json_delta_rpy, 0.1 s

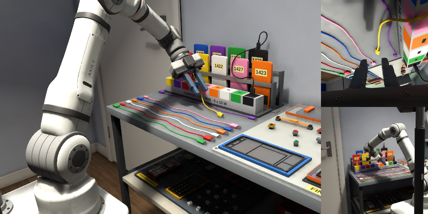R 577 9 856, -7 -68 -73, 94 -30 18, 25. Base. Camera -181 -621 1152, 63 70 -34, 72 -69 -7

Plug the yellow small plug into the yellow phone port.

{"arm": {"position": {"x": -0.6, "y": -9.4, "z": -5.2}, "rotation": {"roll": -2.1, "pitch": 2.3, "yaw": 2.2}}}
